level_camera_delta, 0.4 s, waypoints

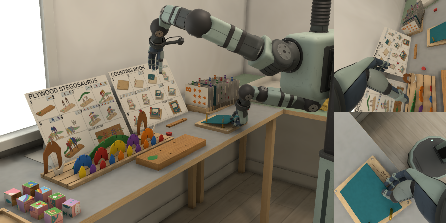R 306 652 1968, -55 51 66, 56 81 -16, 6, tips 13 30 104, 21 49 105, 5 47 105, -8 36 46. L -38 369 1777, 0 100 -1, 22 -1 -98, 81, tips 13 10 103, 18 -89 104, 3 -89 105, -11 -90 102. Base. Camera 694, 0 30 96, 100 0 0

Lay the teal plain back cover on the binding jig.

R522494497501499498499t500500500i500501500m500501500r500499502 L500500500500500500500 B500500500
